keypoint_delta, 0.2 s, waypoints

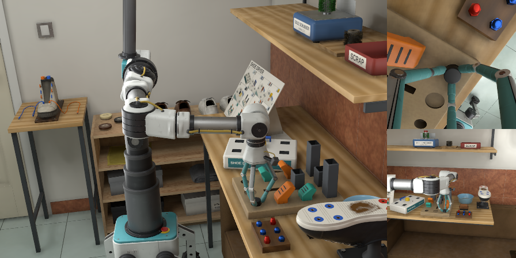R 163 844 1414, 0 100 0, -99 0 -14, 26, tips 0 -18 199, 18 10 199, -18 11 199. Base. Camera 888, -2 38 92, 100 5 0

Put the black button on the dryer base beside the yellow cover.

R500497501528500504469500496t500543478i447470467m553469467 B500500500
